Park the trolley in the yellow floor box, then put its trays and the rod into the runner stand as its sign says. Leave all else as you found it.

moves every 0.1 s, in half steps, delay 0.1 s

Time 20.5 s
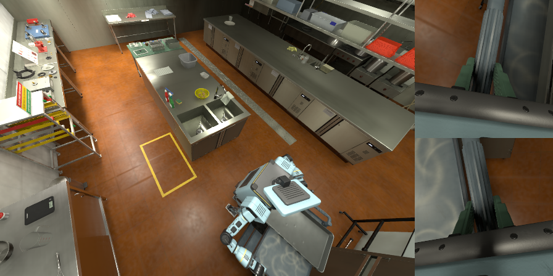C557 R655894158542582462433499426033e572857233 L803894323543582461433500426033e764854418

B497483550
B497485545
B497486540
B498488534
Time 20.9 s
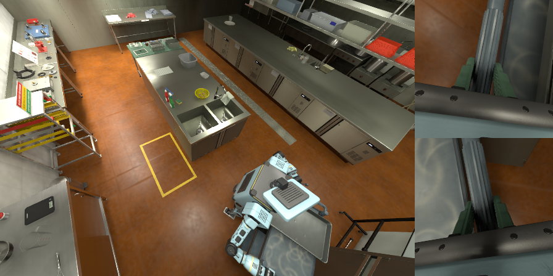C557 R674894154547582468445499417033e582857215 L797894339548582468444500417033e743854427

B498490529
B499493523
B499495517
B499497511
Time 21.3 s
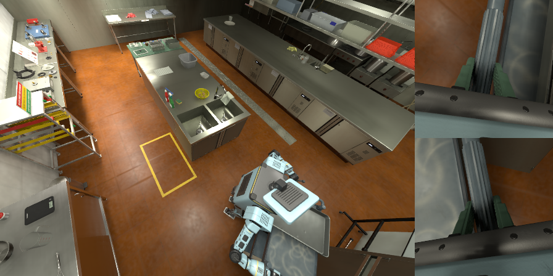C557 R684894153550582472452499412033e589857205 L792894347550582472451500413033e730854431

hold
hold
hold
hold
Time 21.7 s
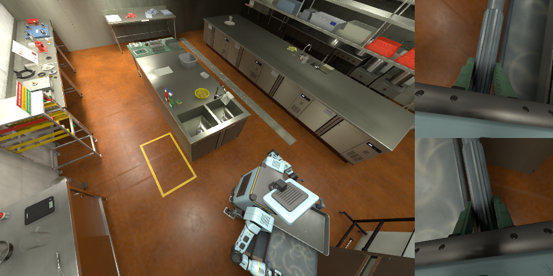C557 R686894153550582473453499412033e590857203 L791894348551582472453500412033e728854432

R500500500500500500500 L500500500500500500500
hold
B498499500
B494499500
B490498501
B487497501
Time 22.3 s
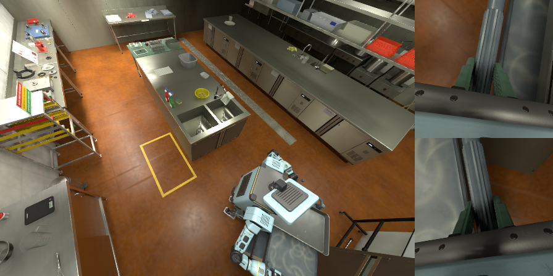C557 R686894153550582473453499412033e589857204 L791894349551582472452500412033e727854432

B484496501
B480496501
B477495501
B474494501
